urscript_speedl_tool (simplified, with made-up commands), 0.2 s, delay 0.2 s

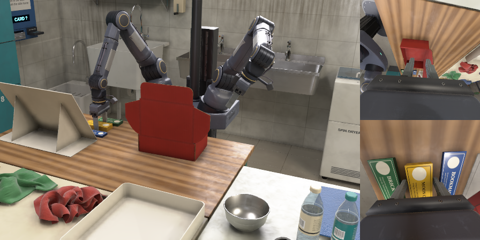R -378 737 1797, 0 100 1, -34 1 -94, 70. L 206 497 1464, -45 87 17, -35 0 -94, 30. Base. Camera 751, 1 36 93, 100 -2 0

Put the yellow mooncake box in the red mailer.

right: speedl(in_tool([0.000, 0.000, 0.000, 0.00, 0.00, 0.00]), a=5)
right: rq_move(135)
left: speedl(in_tool([0.000, 0.000, 0.000, 0.00, 0.00, 0.00]), a=5)
left: rq_move(185)
set_base([0.000, 0.000, 0.00])
